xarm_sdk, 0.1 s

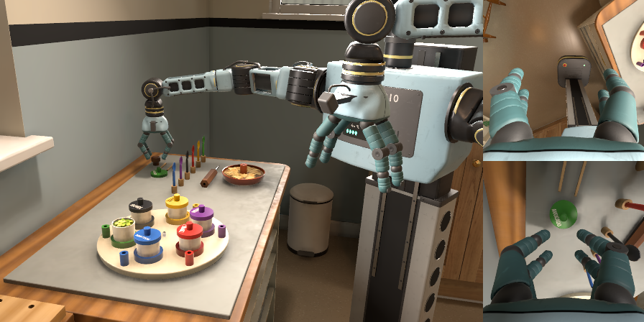R 232 -728 98, 1 2 -100, -77 64 1, 37, tips 19 -27 131, 19 27 131, -19 26 131, -19 -26 131. L 411 139 335, 0 0 -100, 0 -100 0, 112, tips 19 66 131, 19 -66 131, -19 -66 131, -19 66 131. Base. Camera 964 482 561, -64 -69 -33, -74 67 2
right.set_servo_cartesian([232.3, -728.0, 98.1, 179.6, 0.9, -130.0])
right.set_gripper_position(285)
right.move_thumb(18.6, -26.7, 130.8)
right.move_index(18.6, 26.9, 131.0)
right.move_middle(-18.6, 26.3, 131.1)
right.move_ring(-18.6, -26.2, 130.7)
left.set_servo_cartesian([411.0, 138.9, 334.9, -179.9, 0.1, 0.0])
left.set_gripper_position(850)
left.move_thumb(18.6, 66.1, 131.0)
left.move_index(18.6, -66.1, 131.0)
left.move_middle(-18.6, -66.1, 131.0)
left.move_ring(-18.6, 66.1, 131.0)
base.move(0.0, 0.0, 0.0)

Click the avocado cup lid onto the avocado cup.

right.set_servo_cartesian([226.2, -733.3, 73.9, 179.8, -0.1, -131.0])
right.set_gripper_position(284)
right.move_thumb(18.7, -26.5, 130.8)
right.move_index(18.6, 26.7, 131.0)
right.move_middle(-18.6, 25.6, 131.2)
right.move_ring(-18.6, -26.0, 130.4)
left.set_servo_cartesian([411.0, 139.1, 334.8, -179.9, 0.1, 0.0])
base.move(0.0, 0.1, 0.0)
